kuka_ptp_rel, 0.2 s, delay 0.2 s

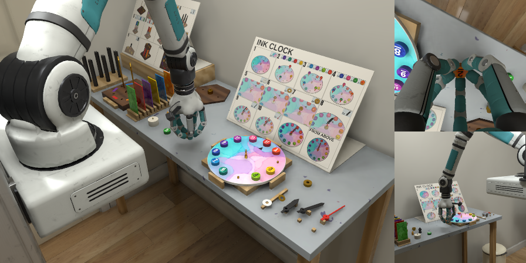R joints -29 48 108 0 24 -35, 488 242 62, 0 0 -100, 45 89 1, 18, tips 0 -16 145, 16 -5 146, 10 14 146, -10 14 146, -16 -5 146. Torso joints 812. Base. Camera -62 -584 721, 48 68 -55, 79 -61 -7

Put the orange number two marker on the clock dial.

PTP_REL {A1 5.31, A2 1.12, A3 -2.80, A4 0.02, A5 1.89, A6 -2.25}
GRIP(3.7)
